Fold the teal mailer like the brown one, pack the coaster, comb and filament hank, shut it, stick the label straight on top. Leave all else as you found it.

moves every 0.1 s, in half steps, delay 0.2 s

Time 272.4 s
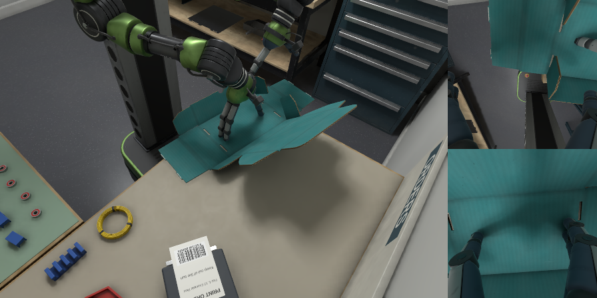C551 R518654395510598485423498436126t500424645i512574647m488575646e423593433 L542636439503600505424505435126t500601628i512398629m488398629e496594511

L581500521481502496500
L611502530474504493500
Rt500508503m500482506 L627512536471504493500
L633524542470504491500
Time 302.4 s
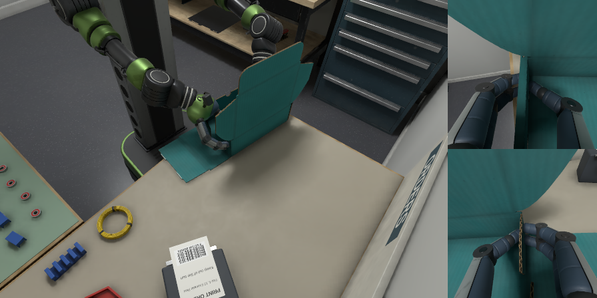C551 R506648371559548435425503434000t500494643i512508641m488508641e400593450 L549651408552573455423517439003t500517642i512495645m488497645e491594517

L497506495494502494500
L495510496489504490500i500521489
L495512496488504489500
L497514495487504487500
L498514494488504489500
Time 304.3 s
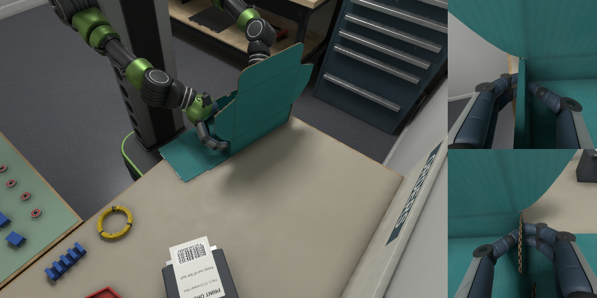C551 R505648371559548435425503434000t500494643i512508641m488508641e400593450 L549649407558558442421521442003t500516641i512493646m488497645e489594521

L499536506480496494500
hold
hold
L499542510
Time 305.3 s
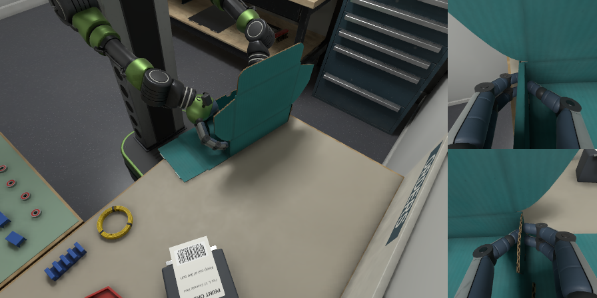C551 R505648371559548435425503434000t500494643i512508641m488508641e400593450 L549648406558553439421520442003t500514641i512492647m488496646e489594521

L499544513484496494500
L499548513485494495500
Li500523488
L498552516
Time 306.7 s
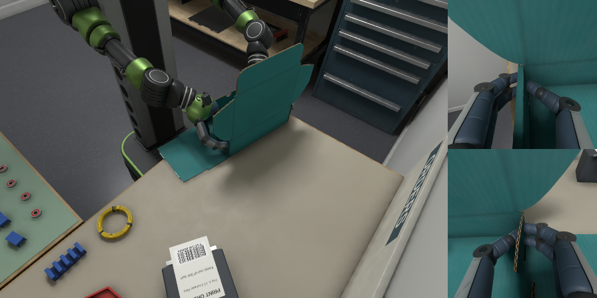C551 R505648371559548435425503434000t500494643i512509641m488507641e400593450 L549647405560548436421523443003t500513640i512490647m488495646e489594521

L493566514493490497500
hold
Lt500489495
hold
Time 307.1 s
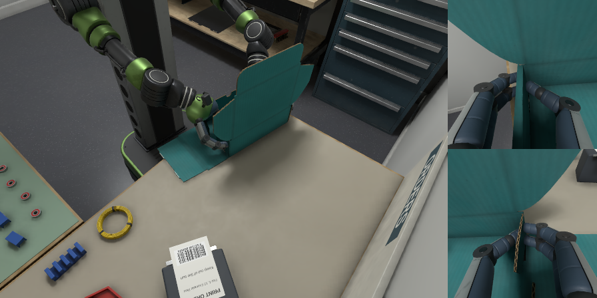C551 R505648371559548435425503434000t500494643i512509641m488507641e400593450 L549647405560549436421524444003t500513640i512490647m488495646e489594521

L494560513
L495548510494494499500
R502516499 L498536508
R502514499 L499522506494496499500
R503512498 L499510503493498500500
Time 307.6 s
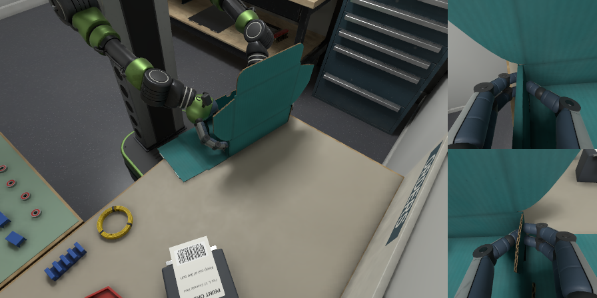C551 R505648371559548435425503434000t500494643i512509641m488507641e400593450 L549647405560550437421525445003t500513640i512490647m488495646e489594521

R503508498 L500500500492502503500
L501496497
L501494497
L499496498497504495500
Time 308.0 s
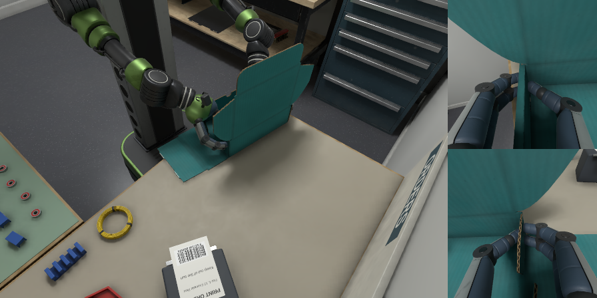C551 R505648371559549435425503434000t500494643i512508641m488507641e399593450 L550647405560551438421523443003t500515641i512492647m488497646e488594522

hold
hold
R503508501
hold
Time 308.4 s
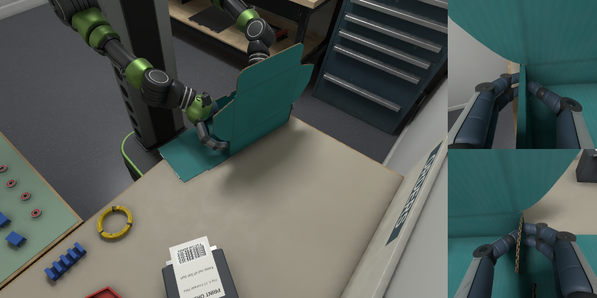C551 R505648371559548435425503434000t500494643i512508641m488507641e399593450 L550647405560550437421524444003t500515641i512492647m488497646e488594522

L497506499500500500500
R503510501 L497512499502498503500
R503512501 L496516501504498507500
R502514499 L496520501507496510500
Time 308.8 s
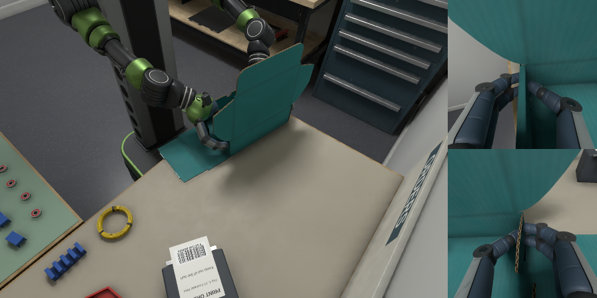C551 R505648371559548435425503434000t500494643i512509641m488507641e399593450 L550647405560551438421523443003t500515641i512492647m488497646e488594522

R502516499 L494526502509496511500
L494532502509496511500
L492538503
L493542504506498506500
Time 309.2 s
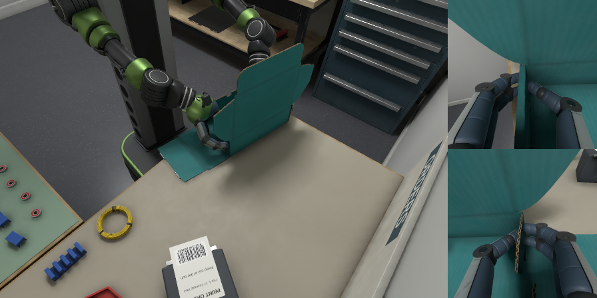C551 R505648371559548435425503434000t500494643i512508641m488507641e400593450 L550647405559555441422522442003t500515641i512492646m488497646e489594521

L493544504501500502500
L493544504496502498500
L493546504494504494500
L493548504493504493500
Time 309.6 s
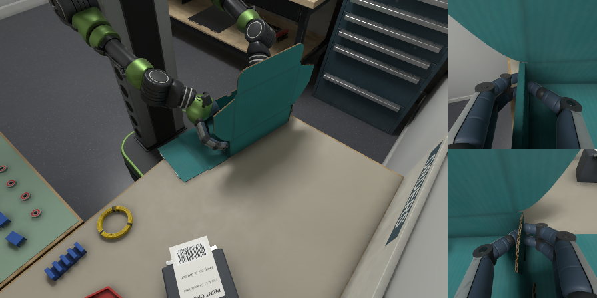C551 R505648371559548435425503434000t500494643i512508641m488507641e400593450 L550649405559555441422521441003t500515640i512492646m488496646e489594520

R504518499 L493550504489506490500
L492552505486508490500
L492554505
hold
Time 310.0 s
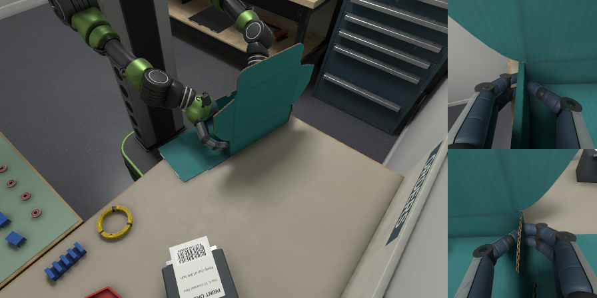C551 R505648371559548435425503434000t500494643i512509641m488507641e400593450 L549648405560551438421524443003t500512640i512489648m488494646e489594521

Lm500523488
hold
hold
R508514497t500510495m500492497 L501538516497500502500t500496499i500523489m500520491
R506512498 L501520509496500501500t500499500i500520491m500518492
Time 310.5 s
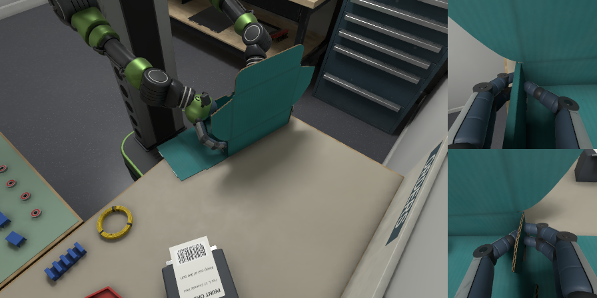C551 R504648371558548435424503435000t500494643i512510641m488507641e399593450 L549648403561547436422524443003t500510639i512487648m488492647e489594521

R505510497i500490496 L502510506497502502500t500502501i500519492m500516493
R505506497 L502502503496502505500t500503501i500517493m500514494
R503504498 L499502503498502508500i500514494m500511495
R503502498t500507497m500494498 L495504503499504513500i500511495m500508496
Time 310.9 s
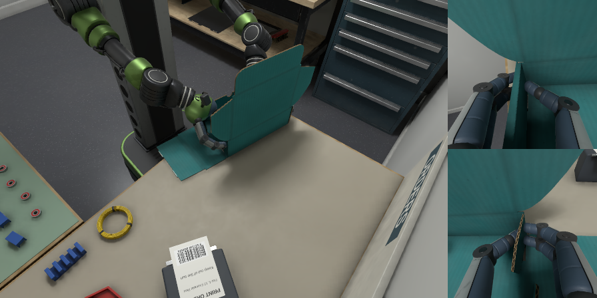C551 R504648371558548435424503435000t500494643i512509641m488507641e399593451 L549648403562548438422526443004t500513641i512489648m488494647e489594521

R501500497497500499500 L492506503500506512500i500508496m500506497
R501498497 L493508504503506512500t500500501
L493510504504504514500
R500500500500500500500 L493510504507502514500i500507497
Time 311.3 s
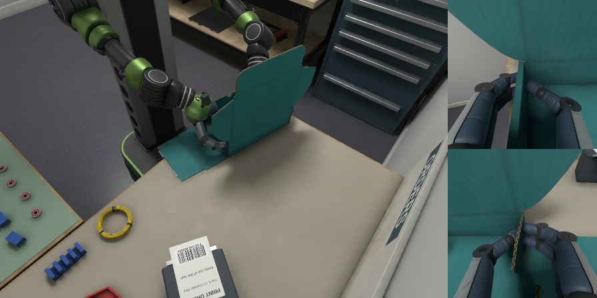C551 R504648371558548435424503435000t500493644i512509641m488507641e399593451 L550648404560553440422522442005t500515641i512490648m488494647e489594520

L493510504505502511500t500499499
L493508504m500506498
Li500506498
hold
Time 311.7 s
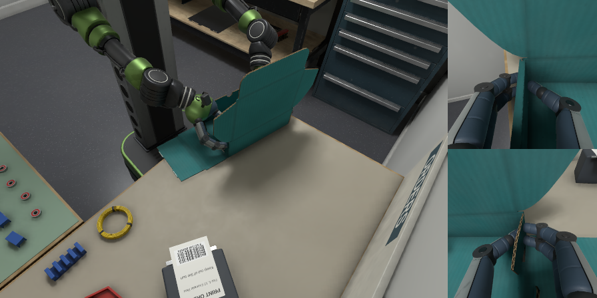C551 R504648370558548435424503435000t500493644i512509641m488507641e399593451 L549649404556558441420519443006t500516643i512491647m488494647e490594520

Lt500497499i500508498m500508497
hold
hold
L495504503t500492497i500510497m500511496
L498504504t500488495i500513495m500514494
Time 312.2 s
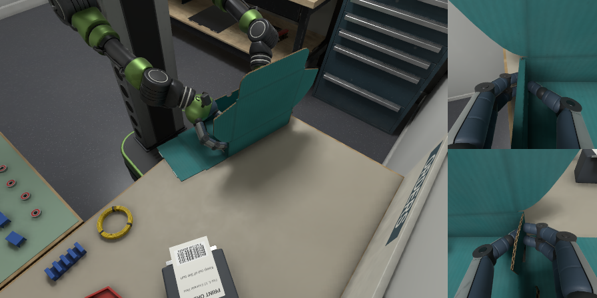C551 R504648370558548435424503435000t500493644i512509641m488507641e399593451 L549649404555559441420518443006t500516642i512491648m488494647e490594519

hold
L498506504t500487494i500514494m500515493
L498510504m500514494
L498514504
L498518504
R501500502 L499522506497502499500
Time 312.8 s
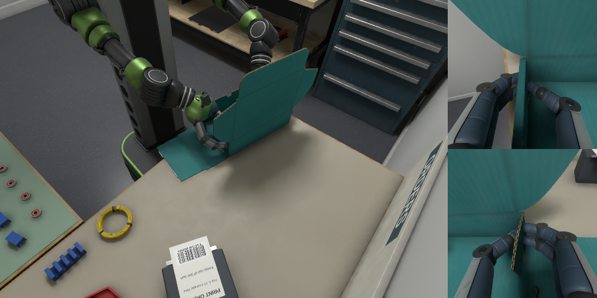C551 R504648370558548435424503435000t500493644i512509641m488507641e399593451 L549649404555559441420518443003t500515642i512492648m488496647e490594519

L499524506496502498500
L499526506493502497500t500491497i500519491m500517491
hold
L499526506495502496500
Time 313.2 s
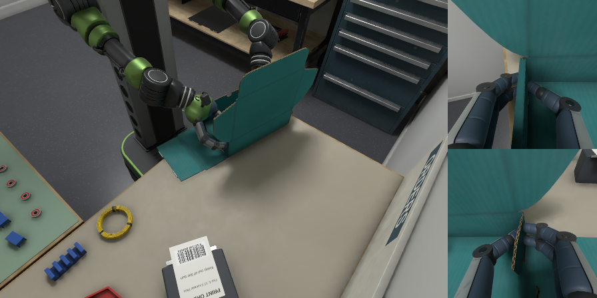C551 R504648370558548435424503435000t500493644i512509641m488507641e399593451 L549649404555558440420518443003t500515641i512492648m488496647e490594519

hold
hold
hold
Rt500506498i500493497m500496499 L498526504
